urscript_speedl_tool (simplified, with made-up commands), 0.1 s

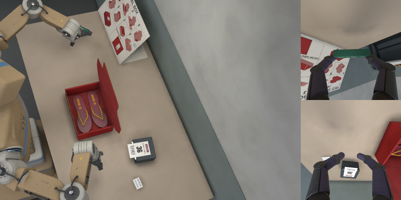R 54 1606 339, 24 97 9, -34 0 94, 32, tips 0 -25 146, 0 24 146. L -86 1641 1112, 21 73 65, -94 -2 33, 67, tips 0 44 146, 0 -40 146. Base. Camera 1760, 18 91 38, 98 -19 0

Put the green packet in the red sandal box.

right: speedl(in_tool([0.000, 0.000, 0.000, 0.00, 0.00, 0.00]), a=5)
right: rq_move(192)
right: set_thumb([0.000, 0.000, 0.000])
right: set_index([0.000, 0.000, 0.000])
left: speedl(in_tool([0.207, -0.089, -0.165, 0.42, 0.47, 0.60]), a=5)
left: rq_move(149)
left: set_thumb([0.000, 0.000, 0.000])
left: set_index([0.000, 0.000, 0.000])
set_base([0.000, 0.000, 0.00])
